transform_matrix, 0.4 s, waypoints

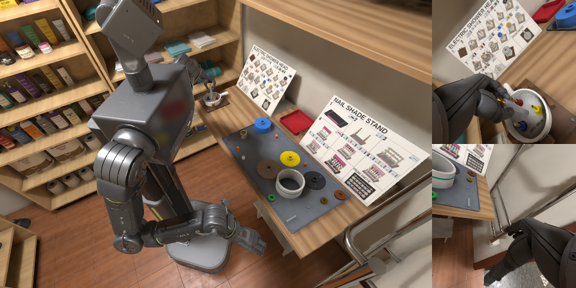R 379 -199 139, 0 0 -100, 100 0 0, 81, tips 13 -10 103, 18 89 104, 3 90 105, -11 90 102, -24 88 86. L -27 682 125, -1 -2 -100, -81 -59 2, 16, tips 13 -25 104, 20 -53 105, 5 -53 105, -8 -34 50, -18 -33 45. Base. Camera 415 -419 925, -26 60 -75, 96 27 -11
right matrix: 0.000 1.000 0.002 0.379 1.000 0.000 -0.001 -0.199 -0.001 0.002 -1.000 0.139; gripper: 0.081; thumb: 0.013 -0.010 0.103; index: 0.018 0.089 0.104; middle: 0.003 0.090 0.105; ring: -0.011 0.090 0.102; little: -0.024 0.088 0.086
left matrix: 0.589 -0.808 -0.014 -0.027 -0.808 -0.588 -0.018 0.682 0.006 0.021 -1.000 0.125; gripper: 0.016; thumb: 0.013 -0.025 0.104; index: 0.020 -0.053 0.105; middle: 0.005 -0.053 0.105; ring: -0.008 -0.034 0.050; little: -0.018 -0.033 0.045
base: 0.000 0.000 0.000

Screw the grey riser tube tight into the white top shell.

right matrix: -0.001 1.000 0.002 0.380 1.000 0.001 0.000 -0.199 0.000 0.002 -1.000 0.139
left matrix: 0.999 0.041 0.000 -0.026 0.041 -0.999 -0.004 0.682 0.000 0.004 -1.000 0.127; gripper: 0.017; thumb: 0.013 -0.024 0.104; index: 0.020 -0.054 0.106; middle: 0.005 -0.054 0.105; ring: -0.008 -0.035 0.054; little: -0.018 -0.032 0.049
base: 0.000 0.001 -0.001
